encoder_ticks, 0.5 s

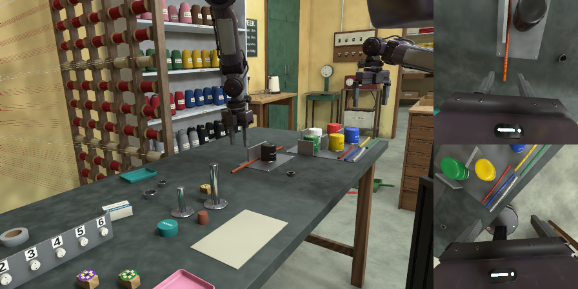R joints 0 -7 -8 106 -24 -108 32, 428 -112 221, 0 0 -100, 0 -100 0, 110. L joints 76 64 -123 84 -39 0 64, 423 406 108, 7 -8 -99, -74 -68 0, 50. Torso joints 944. Base. Camera -656 637 397, 96 -13 -26, -14 -99 -4
2043,1965,1954,3252,1770,821,2409,110,2910,2773,652,3005,1608,2054,2775,50,944,0,0,2048

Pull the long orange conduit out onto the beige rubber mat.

2042,1965,1953,3253,1769,821,2409,110,2773,2638,670,2826,1702,2092,2786,34,944,0,0,2048
